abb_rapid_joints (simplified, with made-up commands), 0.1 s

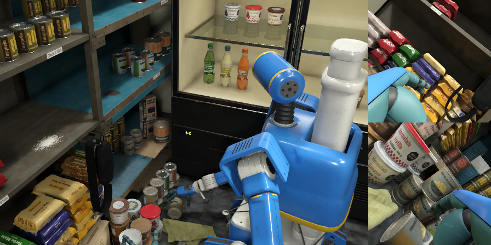R joints 11 19 -40 68 -21 -15 40, 552 -115 90, 35 -1 -94, 84 45 31, 95, tips 15 -8 124, 21 101 126, 4 102 125. L joints -37 45 -2 106 40 28 88, 408 402 381, 77 -64 0, -64 -77 -8, 96, tips 15 12 123, 21 -106 124, 4 -106 125. Torso joints 119. Camera -231 1204 1439, 43 -76 -49, -86 -50 1
T_ROB_R: MoveAbsJ [11.1,19.4,-39.8,67.9,-21.5,-14.9,40.4], v10, fine, tool0;
T_ROB_R: g_MoveTo 94.9;
T_ROB_R: Set_thumb [15.1,-8.5,124.0];
T_ROB_R: Set_index [21.2,100.8,125.8];
T_ROB_R: Set_middle [4.1,102.0,125.3];
T_ROB_L: MoveAbsJ [-37.2,44.9,-1.7,106.4,39.8,27.6,87.9], v10, fine, tool0;
T_ROB_L: g_MoveTo 96.0;
T_ROB_L: Set_thumb [15.1,11.9,123.1];
T_ROB_L: Set_index [21.2,-105.6,124.3];
T_ROB_L: Set_middle [4.1,-106.2,125.3];
Set_torso [119.3];

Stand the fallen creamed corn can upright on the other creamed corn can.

T_ROB_R: MoveAbsJ [13.5,12.4,-33.3,54.2,-27.8,-6.5,39.9], v600, fine, tool0;
T_ROB_R: Set_thumb [15.1,-8.2,124.6];
T_ROB_R: Set_index [21.2,102.3,125.7];
T_ROB_R: Set_middle [4.0,102.0,125.3];
T_ROB_L: MoveAbsJ [-37.1,44.9,-1.7,106.4,39.8,27.7,88.0], v10, fine, tool0;
